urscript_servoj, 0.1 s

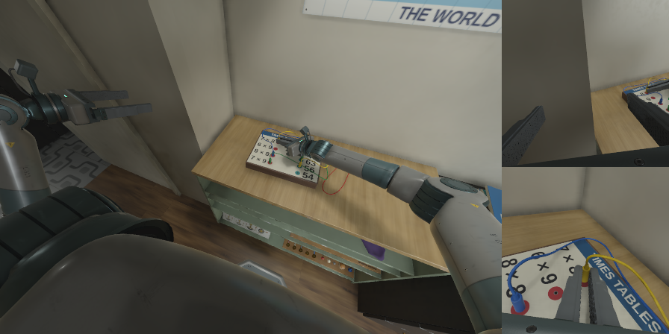R joints 68 15 -97 76 -138 14 -148, 748 146 872, 48 74 -48, 84 -54 1, 11. L joints -19 44 70 130 -90 79 -10, 417 562 1174, 91 -22 -36, -22 -97 4, 128. Torso joints 754. Base. Camera 121 32 1471, 55 24 -80, 40 -92 0
servoj([1.1798, 0.2660, -1.6859, 1.3242, -2.4098, 0.2408, -2.5850]) # right
rq_move(234) # right
servoj([-0.3236, 0.7714, 1.2281, 2.2635, -1.5735, 1.3823, -0.1689]) # left
rq_move(0) # left
set_torso([0.754])
set_base([0.000, 0.000, 0.0000])

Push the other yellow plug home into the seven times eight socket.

servoj([1.1700, 0.2501, -1.7098, 1.2834, -2.3996, 0.2177, -2.5916]) # right
rq_move(255) # right
servoj([-0.3221, 0.7738, 1.2210, 2.2592, -1.5770, 1.3795, -0.1694]) # left
set_base([0.000, 0.000, -0.0002])
